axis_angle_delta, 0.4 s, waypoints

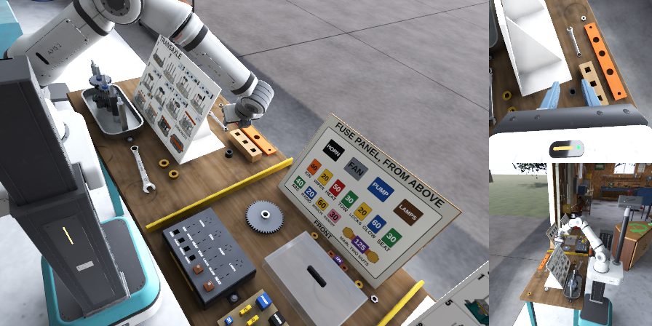R -118 -551 159, 57 -9 -81, -15 -99 0, 41. Base. Camera -777 -122 774, 56 -43 -71, -49 -86 13

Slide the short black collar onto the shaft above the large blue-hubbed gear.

position: -0.2 0.1 -13.9; rotation: -0.49 0.80 -0.34 0.3
base: 0.0 0.0 0.0
